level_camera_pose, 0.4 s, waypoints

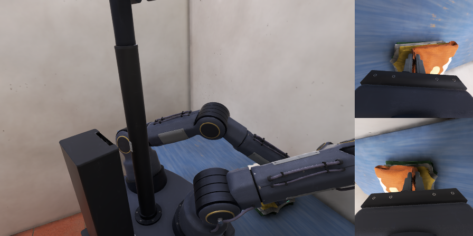R 471 641 700, -25 89 39, 34 46 -82, 7. L 322 643 624, -14 88 46, -40 -47 78, 7. Base. Camera 731, -2 42 91, 100 4 0
R618660425475589539534546418007 L580661406486588546460453578007 B500500500

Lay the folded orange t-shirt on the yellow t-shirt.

R619661424466581548528557423000 L581661405481582555462443573000
